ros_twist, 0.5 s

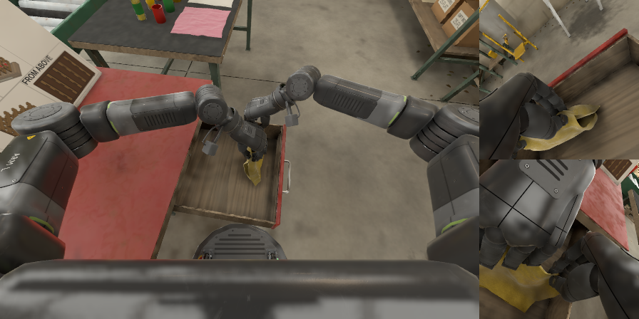R 481 -52 798, -1 0 -100, 17 99 0, 0, tips 16 38 123, 22 50 126, 4 47 125, -12 47 122, -27 49 110. L 378 -35 798, 0 0 -100, 16 99 0, 0, tips 15 -42 123, 20 -57 125, 4 -55 125, -13 -52 123, -27 -52 109. Base. Head 0 57. Camera 106 0 1307, 46 0 -89, 0 -100 0

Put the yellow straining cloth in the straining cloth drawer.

right_twist: {linear: {x: 0.012, y: 0.073, z: -0.056}, angular: {x: 0.00, y: -0.01, z: 0.00}}
right_gripper: {position: 0.000}
right_thumb: {thumb_x: 0.000, thumb_y: 0.000, thumb_z: 0.000}
right_index: {index_x: 0.000, index_y: 0.000, index_z: 0.000}
right_middle: {middle_x: 0.000, middle_y: 0.000, middle_z: 0.000}
right_ring: {ring_x: 0.000, ring_y: 0.000, ring_z: 0.000}
right_little: {little_x: 0.000, little_y: 0.000, little_z: 0.000}
left_twist: {linear: {x: 0.012, y: 0.073, z: -0.055}, angular: {x: 0.00, y: 0.00, z: 0.00}}
left_gripper: {position: 0.000}
left_thumb: {thumb_x: 0.000, thumb_y: 0.000, thumb_z: 0.000}
left_index: {index_x: 0.000, index_y: 0.000, index_z: 0.000}
left_middle: {middle_x: 0.000, middle_y: 0.000, middle_z: 0.000}
left_ring: {ring_x: 0.000, ring_y: 0.000, ring_z: 0.000}
left_little: {little_x: 0.000, little_y: 0.000, little_z: 0.000}
cmd_vel: {linear: {x: 0.000, y: 0.000}, angular: {z: 0.000}}
head: {pan: 0.00, tilt: 0.00}
